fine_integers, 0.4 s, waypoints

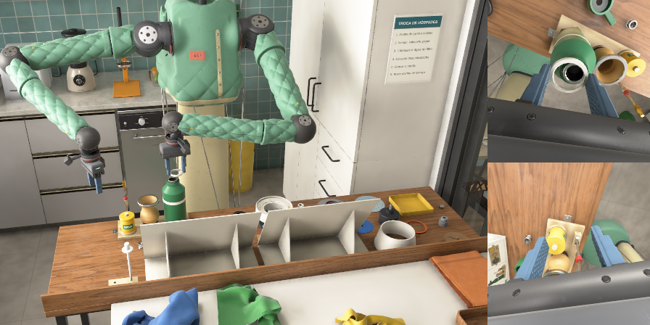R 499 -516 1030, 0 0 -100, -91 -41 0, 60. L 508 -202 1067, 0 -1 -100, 16 -99 1, 50. Base. Camera 2303 -352 2081, -85 20 -48, 23 97 1
49941,-51565,103020,-26354,17094,92,6045,50760,-20185,106700,31231,2511,-13,5038,0,0,0

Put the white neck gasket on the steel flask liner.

49956,-51462,103068,-26350,17086,82,6045,49949,-21451,104802,31169,2680,73,4429,0,2,1
